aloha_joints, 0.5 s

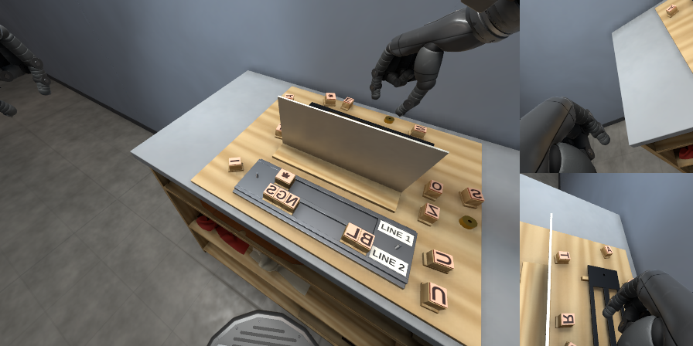R joints 131 51 -97 104 101 -69 24, 503 -170 1064, -2 1 -100, 85 52 -1, 25, tips 15 19 124, 15 75 125, 6 43 74, -10 40 66, -22 39 60. L joints 149 84 -96 110 99 -94 19, 391 399 1106, 0 0 -100, -99 17 0, 25, tips 15 -19 124, 15 -75 125, 6 -43 74, -10 -40 66, -21 -39 59. Torso joints 194. Base. Head 7 42. Camera 147 11 1271, 63 9 -77, 12 -99 -2
[2.600, 1.460, -1.680, 1.921, 1.736, -1.642, 0.333, 0.26, 0.015, -0.019, 0.124, 0.015, -0.075, 0.125, 0.006, -0.043, 0.074, -0.010, -0.040, 0.066, -0.021, -0.039, 0.059, 2.295, 0.897, -1.697, 1.816, 1.767, -1.205, 0.416, 0.26, 0.015, 0.019, 0.124, 0.015, 0.075, 0.125, 0.006, 0.043, 0.074, -0.010, 0.040, 0.066, -0.022, 0.039, 0.060, 0.194, 0.000, 0.000, 0.000, 0.120, 0.739]

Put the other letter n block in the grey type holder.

[2.601, 1.459, -1.679, 1.921, 1.736, -1.643, 0.333, 0.26, 0.016, -0.019, 0.124, 0.015, -0.075, 0.125, 0.006, -0.043, 0.074, -0.010, -0.041, 0.066, -0.021, -0.039, 0.059, 2.045, 1.047, -1.679, 1.663, 1.939, -1.114, -0.309, 0.26, 0.015, 0.019, 0.124, 0.015, 0.075, 0.125, 0.006, 0.044, 0.074, -0.010, 0.041, 0.066, -0.021, 0.039, 0.060, 0.193, 0.000, 0.000, 0.000, 0.120, 0.739]
